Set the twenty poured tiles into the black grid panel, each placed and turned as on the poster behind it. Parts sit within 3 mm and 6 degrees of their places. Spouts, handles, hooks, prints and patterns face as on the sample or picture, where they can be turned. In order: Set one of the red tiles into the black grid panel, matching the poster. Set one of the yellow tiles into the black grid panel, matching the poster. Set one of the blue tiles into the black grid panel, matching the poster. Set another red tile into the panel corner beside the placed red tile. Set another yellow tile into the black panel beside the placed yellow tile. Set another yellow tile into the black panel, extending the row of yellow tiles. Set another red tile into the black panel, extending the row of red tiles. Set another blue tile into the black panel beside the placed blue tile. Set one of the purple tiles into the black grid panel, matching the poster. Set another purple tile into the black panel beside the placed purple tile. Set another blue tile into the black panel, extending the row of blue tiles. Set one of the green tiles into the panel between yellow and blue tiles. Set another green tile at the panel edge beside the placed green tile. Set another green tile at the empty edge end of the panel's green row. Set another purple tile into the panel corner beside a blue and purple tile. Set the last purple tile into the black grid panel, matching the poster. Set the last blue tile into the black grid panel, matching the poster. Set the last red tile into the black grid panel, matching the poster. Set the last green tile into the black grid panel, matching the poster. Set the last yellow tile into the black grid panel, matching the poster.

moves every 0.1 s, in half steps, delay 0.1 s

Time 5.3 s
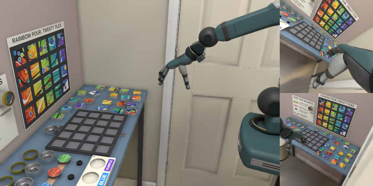C525 R539603487500600499406500535096t515488623i521606624m504606625e647522452

hold
Rm500498500
Ri498500500m500481499
Ri496500500m500456485
Ri495500500m501444462
Ri496500500m502457456
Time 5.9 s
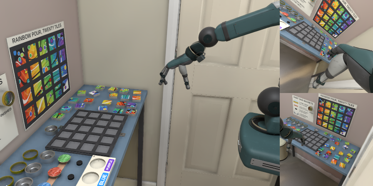C525 R539603487500600499406500535081t515488623i518606624m504564611e647522452

Rm502480467
hold
Rm501498493
Rm500500495
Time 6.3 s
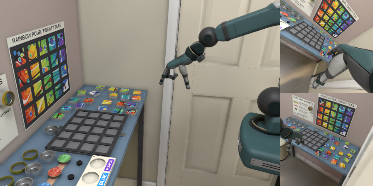C525 R539603487500600499406500535071t515488623i516605624m506544578e647522452

R500498500m500500496
R500490500e500490500
R500480500e500480500
R500472500e500470500
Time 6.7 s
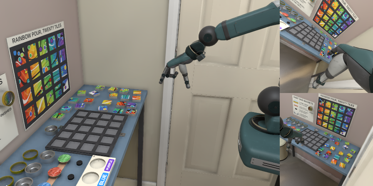C525 R539601487500600499406500535072t515488623i516605624m506544574e647522452

R500464500e500464500
R500456500e500460500
R500448500e503460499
R500454500e503460499
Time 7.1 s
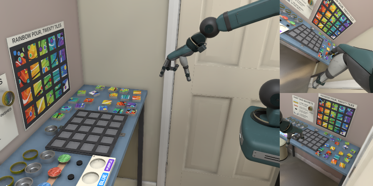C525 R539592487500600499406500535071t515488623i516605624m506544574e647514452

R500460500e500460500
R500462500e500460500
R500460500e500460500
R500458500e500460500
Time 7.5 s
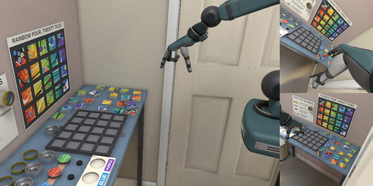C525 R539583487500600499406500535072t515488623i516605624m506544574e647505452

R500460500e500460500
R500462500e500460500
R500460500e500460500
R500460500e500460500
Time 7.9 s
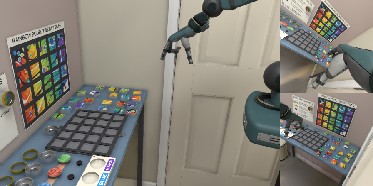C525 R539574487500600499406500535072t515488623i516605624m506544574e647497452

R500462500e500460500
R500460500e500460500
R500460500e500460500
R500460500e500460500
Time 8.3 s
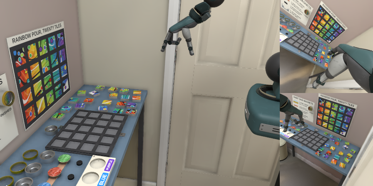C525 R539565487500600499406500535072t515488623i516605624m506544574e647488452

R500462500e500460500
R500460500e500460500
R500460500e500460500
R499462502e500460500
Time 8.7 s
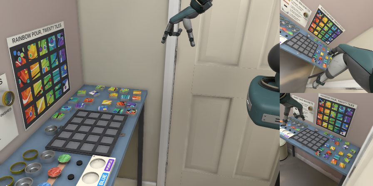C525 R539557487500600499406500535072t515488623i516605624m506544574e647479452

R499462502e500460500
R500460500e500460500
R500458500e500460500
R502460501e500460500
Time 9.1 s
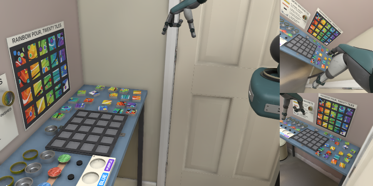C525 R539548487500600499406500535072t515488623i516605624m506544574e647470452

R500464500e500458500
R500470500e497458501
R500480500e497468501
R500490500e497484501
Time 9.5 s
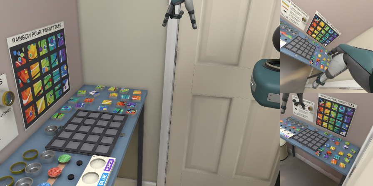C525 R539540487500600499406500535072t515488623i516605624m506544574e647460452

hold
hold
hold
B506500504
B517500511
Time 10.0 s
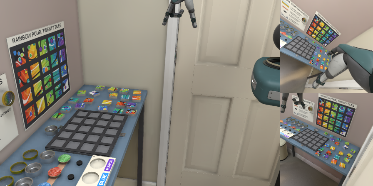C525 R539540487500600499406500535072t515488623i516605624m506544574e646459452

B530501519
B541501526
B551501531
R498500499 B557502535
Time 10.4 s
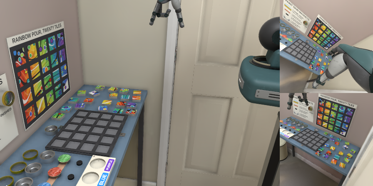C525 R524540485500600499404500529072t515488623i516605624m506544574e636459456

B562502540
B564502540
B564502539
B560502538
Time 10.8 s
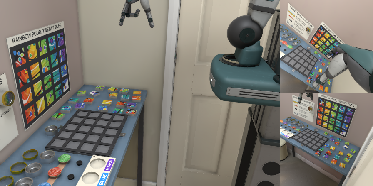C525 R495540479500600499402500518072t515488623i516605624m506544574e610459463

B555502535
B547502530
B538501523
B526501515
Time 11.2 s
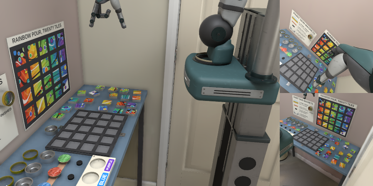C525 R469540470500600499400500507071t515488623i516605624m506544574e582459468

R504498501 B514501508
hold
hold
hold
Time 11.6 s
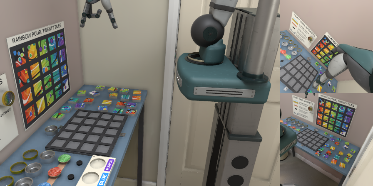C525 R466540469500600499400500506071t515488623i516605624m506544574e579459468

hold
hold
hold
hold
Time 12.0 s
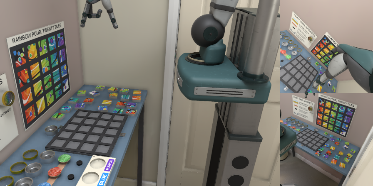C525 R466540469500600499400500506071t515488623i516605624m506544574e579459468

R489484519498508499500t500511501i500483501 B500500500
R474468544496520501500
R464474574491532501500t500513501i500485501
R461486601490542503500t500512500i500488500
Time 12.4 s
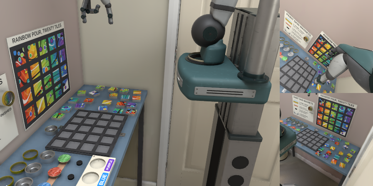C525 R462536475499600496401500516054t515497624i516590625m506544574e577459467

R470500619490546505500t500513500i500494500
R485512629490548505500t500512500i500495500
R503524631490548505500t500505500i500497500
R517532630491548507500t500504500
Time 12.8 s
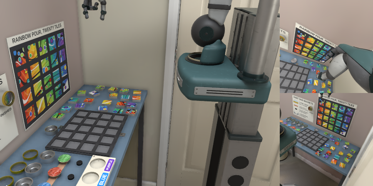C525 R457537499494599489412501548036t515511624i516582625m506544574e568458467

R532542624492548510500i500496500
R544550618492546510500t500511499i500488499m500500498
R557558608493544508500t500502500i500497500m500500499
R564566600493542508500t500499500i500503500m500500501
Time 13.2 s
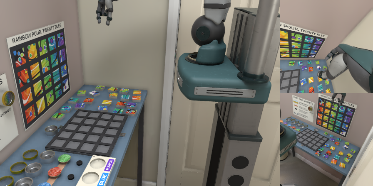C525 R465548526482597485437501578025t515518624i516573625m506544573e561458470

R570576589495540509500m500500501
R574586578497538509500m500500501
R575596563497536509500t500499500
R573602552498534510500
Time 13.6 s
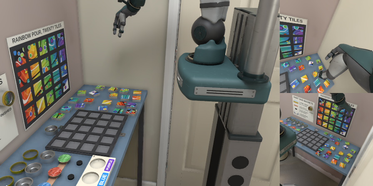C525 R476563540473595487459501591032t515514624i516579625m506544574e557458474

R569610540498530510500
R561616531499526508500
R555620524500522506500
R549622518501518504500
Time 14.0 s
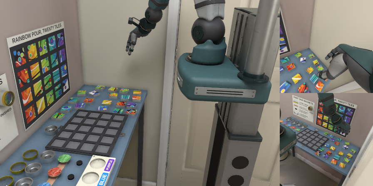C525 R490590548463593492480500598032t515514624i516580625m506544574e543464493

R540624512501514504500
R535626509499512504500
R528628506499510504500
R522624504501508503500
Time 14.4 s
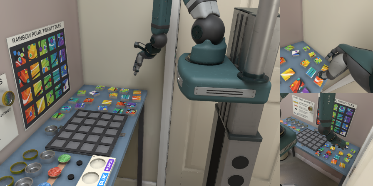C525 R496614550460592495489501599032t515514624i516580625m506544574e532476512

R516616502
R510602502500504500500
R506582500
R504560499
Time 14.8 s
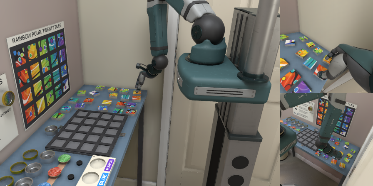C525 R499639550459591496492500600032t515514624i516580625m506544574e520505532

R502532501
hold
hold
hold
R498510499
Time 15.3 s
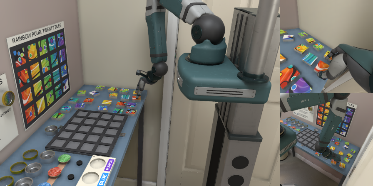C525 R499644551459591497492500600032t515514624i516580625m506544574e519510534

R497522501502500501500
R497524501
R500522500500500500500
R500520500
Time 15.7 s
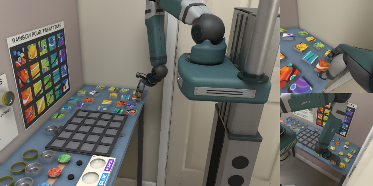C525 R499647551458591497492500600032t515514624i516580625m506544574e518514536

R500516500
R500508500
R500508500
hold
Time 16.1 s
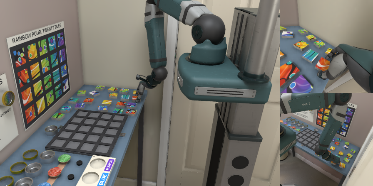C525 R499649551458591497492500600032t515515624i516580625m506544574e518516536

hold
R501500503t500505500i499495500
R501494503
R502492501i500495500
Rt500499500i500498500
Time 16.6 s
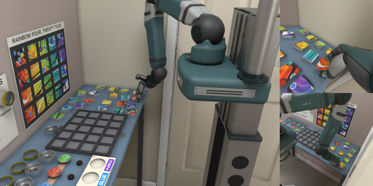C525 R498649551459591497492500600027t515518624i515576625m506544574e518516536

R502498501t501502500i501496500
Rt501507499i501492499m500500497
Rt501511499i501490499
Rm500500497
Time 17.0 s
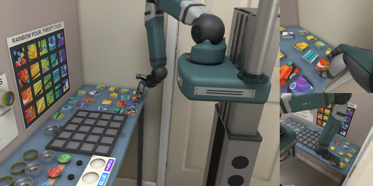C525 R499649551459591497492500600026t515518624i515574625m506544573e518515536

Rt501512498i501490498m500500497
R500500500501498498500i501489498m500500497
R497498501502488488500t500511498m500500497
R495498502504476478500m500500497
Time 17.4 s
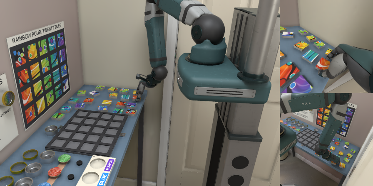C525 R499649551460592497490500600024t515519624i515574625m506544569e518515536

R494498500506468472500
R494494500505468474500m500500497
R496482499504480484500
R497466497m500500497
